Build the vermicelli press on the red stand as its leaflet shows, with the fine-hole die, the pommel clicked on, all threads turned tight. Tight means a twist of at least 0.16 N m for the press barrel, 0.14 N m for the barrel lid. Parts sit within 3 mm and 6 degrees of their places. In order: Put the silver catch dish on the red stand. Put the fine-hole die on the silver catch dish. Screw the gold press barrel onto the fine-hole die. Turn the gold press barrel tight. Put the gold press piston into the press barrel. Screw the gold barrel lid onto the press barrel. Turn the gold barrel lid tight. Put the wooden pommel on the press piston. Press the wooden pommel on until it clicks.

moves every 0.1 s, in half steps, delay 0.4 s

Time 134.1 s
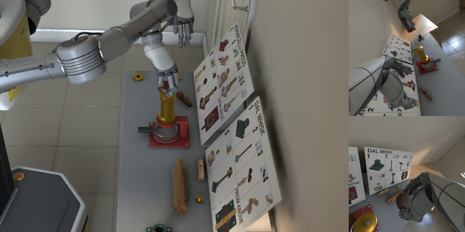C543 R507775582500600503551502414043t514520634i526580635m507579635r489547560e452711527 L516783656500600500465500594068t512491634i525407635m506407635r489456571e441720732

R500524523t502526494
R498508507t502526494
Rt502526494
Rt502526494
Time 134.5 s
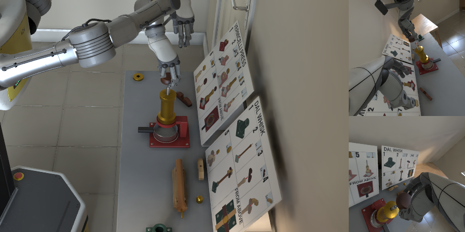C543 R508784597500600503551502414043t514520634i526580635m507579635r489547560e456714542 L517783656500600500465500594068t512491634i525407635m506407635r489456571e441720732

Rt502526494
R496504498499500498500t502526494
R496512498496500498500t502526494
R496516498t502526494
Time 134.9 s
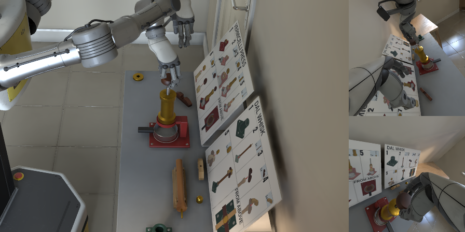C543 R508784598501600503551502414043t514520634i526580635m507579635r489547560e456715543 L516783656500600500465500594068t512491634i525407635m506407635r489456571e441720732

R498514497t502526494
R498512497t502526494
R496512498t502526494
R497510500t502526494
